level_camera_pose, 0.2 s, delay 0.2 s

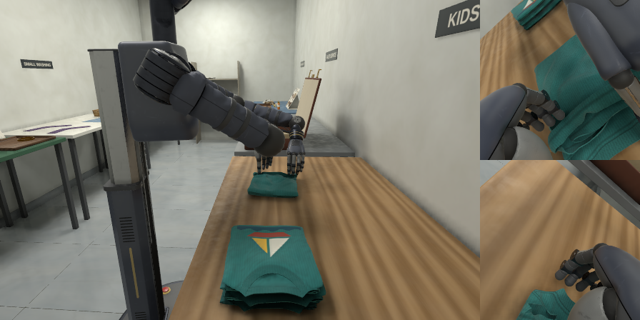R 85 402 1166, -2 100 -8, 17 8 98, 61, tips 15 8 124, 21 84 125, 4 85 126, -13 85 122, -28 87 109. L 217 400 1140, -5 100 -8, 18 8 98, 61, tips 15 -9 125, 21 -85 125, 4 -85 126, -13 -86 122, -28 -87 109. Base. Camera 443, 0 29 96, 100 2 0
R521600542498600492517508598061t500500500i500500500m500500500r500500500l500500500 L554600535495600492518508598061t500500500i500500500m500500500r500500500l500500500 B500500500

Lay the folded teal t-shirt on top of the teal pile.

R521605541498600492517508598061m499500500 L554604535495600492518508598061t499501499m500500501
